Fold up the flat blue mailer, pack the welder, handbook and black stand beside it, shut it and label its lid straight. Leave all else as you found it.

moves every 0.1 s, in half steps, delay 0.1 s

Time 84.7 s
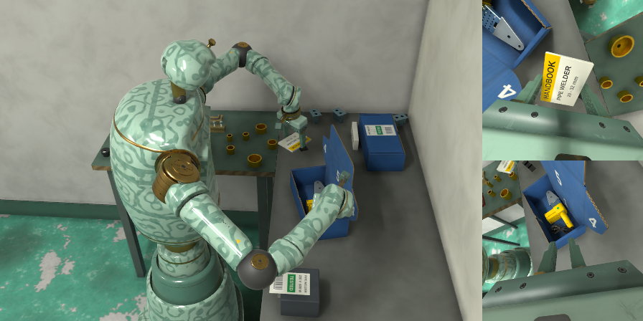C537 R555745521502573569599507489023e497711438 L536758617511599509439500580074e494691674

R502478452513464490500 L535518391500534500500
R501480459512470492500 L534518392500534500500
R500484469508478494500 L535518391498534499500
R500492484504488495500 L537520392498534499500
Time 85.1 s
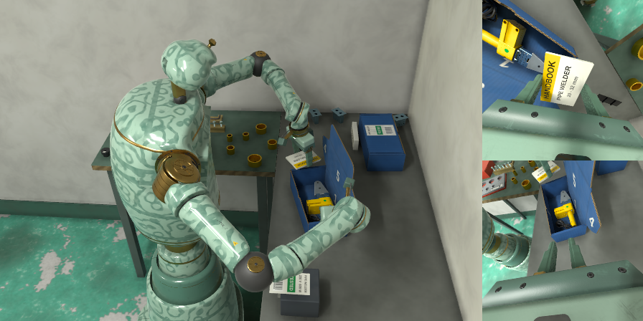C537 R555741512491567574599501511023e497711437 L543762595513599506460499592074e509695657

L537520392498534499500
L536518394498534499500
L533516399498530499500
L522510434500520500500
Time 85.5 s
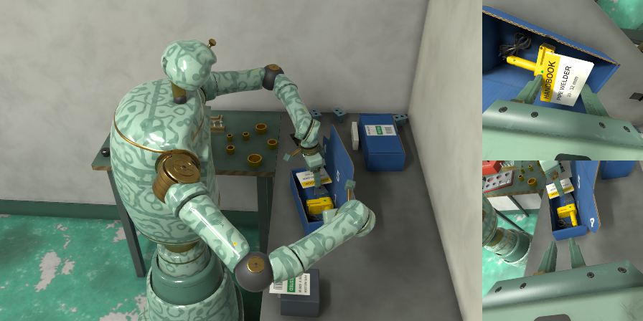C537 R555741512490567574599500513023e497711437 L549766575513599503481500598074e518699638

L507504477
L500500500498502499500
hold
R498500499
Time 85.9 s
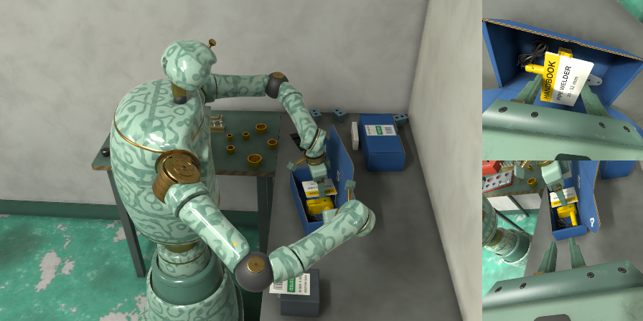C537 R555741512490567574599500513023e497711437 L551767570514599502487500599074e518700635

hold
L500498500
hold
L502498501
hold
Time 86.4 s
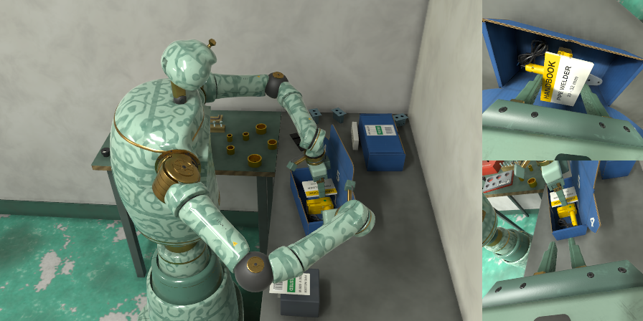C537 R555741512490567574599500513023e497711437 L551767569514599502487500599074e518700635

hold
hold
L504520498
L508544497
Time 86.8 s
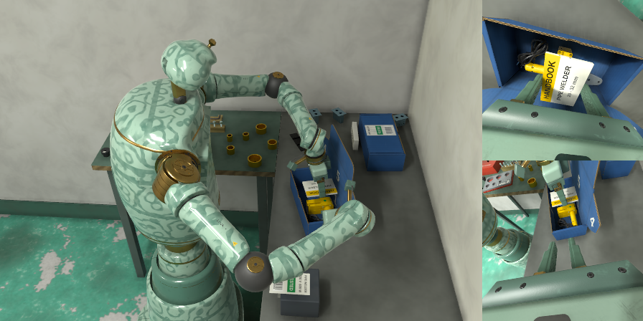C537 R555741512490567574599500513023e497711437 L552768569514599502486500599074e518701635

L508560497
L504560498
L500546500
L497530500
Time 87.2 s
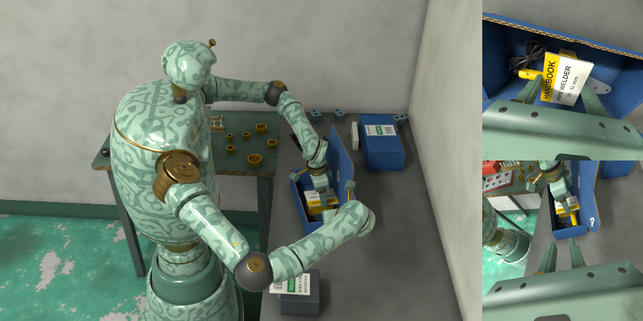C537 R555741512490567574599500513023e497711437 L553780569514599502486500599074e517709632

L497514500
hold
hold
hold
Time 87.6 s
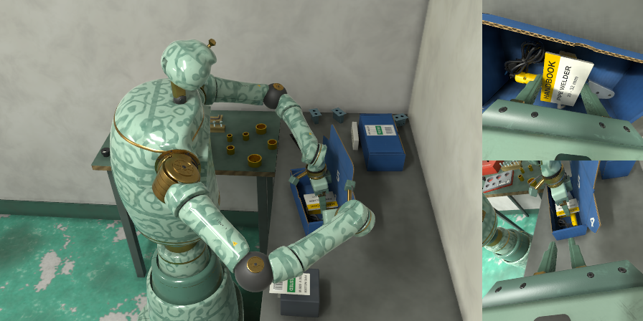C537 R555741512490567574599500513023e497711437 L553782569514599502487500599074e517710632

L500500500500500500516
hold
hold
hold
L500484500
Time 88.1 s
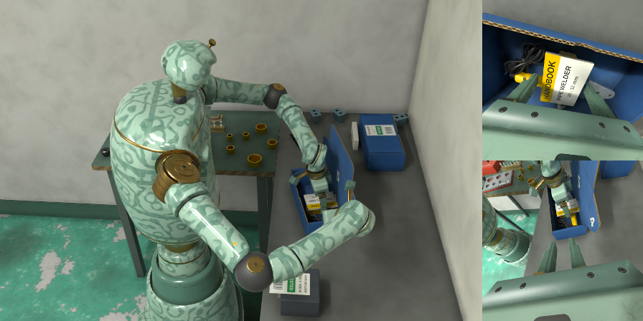C537 R555741512490567574599500513023e497711437 L553782569514599501487500599090e517710632

L500458500
L498440512500500500485
L491434532
L485450558500498500500
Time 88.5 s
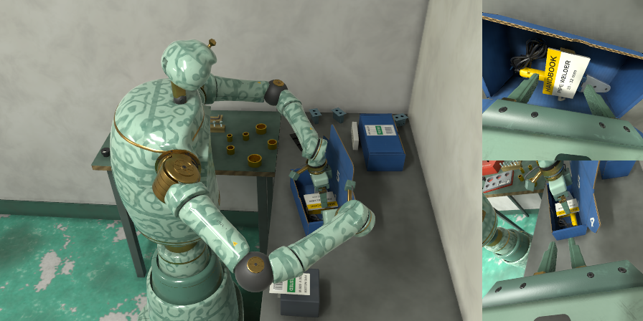C537 R555741512490567574599500513023e497711437 L553773570514599501487500599075e517703637

L481472587500496500500
L477490604502494501500
L476498611502494501500
L475500613502494501500
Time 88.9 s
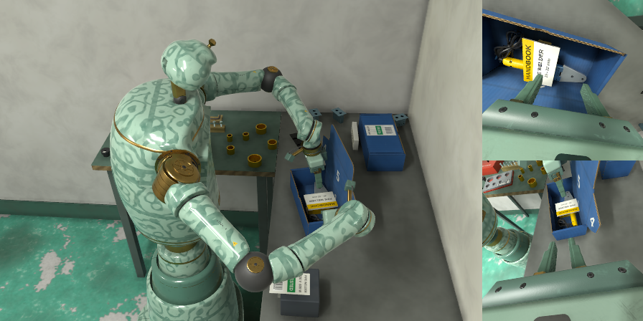C537 R555741512490567574599500513023e497711437 L549768588514599502484500599075e510700654

L475502613499494502500
L475500615499494502500
L475500615502494501500
L478502612502494501500
